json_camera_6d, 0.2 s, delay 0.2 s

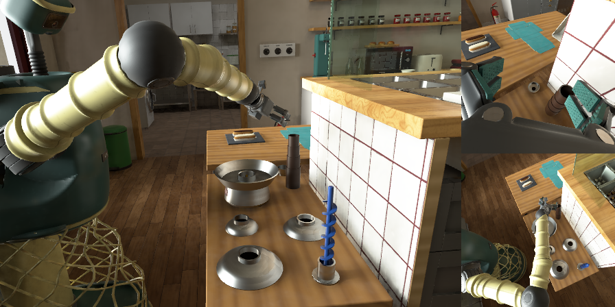R 159 -140 1209, 51 26 82, 74 35 -57, 112. Camera 541, -4 -95 -32
{"arm": {"position": [0.159, -0.140, 1.209], "rotation": [0.437, -0.899, 0.014, 0.742, 0.352, -0.571], "gripper": 0.112}}

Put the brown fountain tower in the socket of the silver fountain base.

{"arm": {"position": [0.223, -0.126, 1.197], "rotation": [0.610, -0.788, 0.084, 0.531, 0.328, -0.781], "gripper": 0.112}}
